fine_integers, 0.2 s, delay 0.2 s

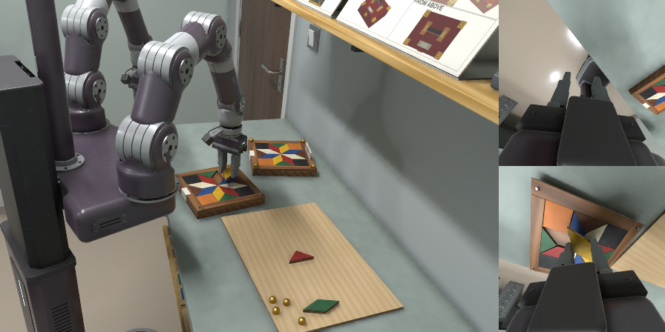R 413 -2 74, 1 -1 -100, 34 -94 1, 34. L 325 371 159, 1 0 -100, 30 -95 0, 42. Base. Camera -314 -972 756, 56 67 -48, 79 -61 6
41306,-228,7413,30836,5329,49,3417,32512,37059,15914,31025,4727,183,4194,0,0,0

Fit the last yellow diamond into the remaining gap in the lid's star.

40220,4180,5872,30019,9185,21,2829,32515,37053,15912,31028,4726,190,4194,-9,21,1
